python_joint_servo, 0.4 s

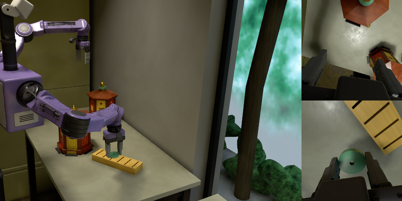R joints 136 93 29 125 -73 -94 -17, 376 -377 121, 1 -1 -100, 98 -17 1, 51. L joints 140 26 40 65 -5 -113 57, 580 259 437, 0 0 -100, 0 -100 0, 94. Torso joints 803. Base. Camera -452 -1529 885, 64 70 -32, 75 -66 5
right.servo_j([2.365, 1.621, 0.511, 2.182, -1.272, -1.641, -0.303])
right.gripper.move(0.051)
left.servo_j([2.444, 0.449, 0.697, 1.133, -0.082, -1.970, 0.993])
left.gripper.move(0.094)
torso.move(0.803)
base.move(0.000, 0.000, 0.000)

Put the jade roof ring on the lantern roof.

right.servo_j([2.392, 1.239, 0.608, 2.326, -1.063, -1.523, 0.003])
right.gripper.move(0.047)
left.servo_j([2.444, 0.450, 0.697, 1.133, -0.083, -1.970, 0.993])
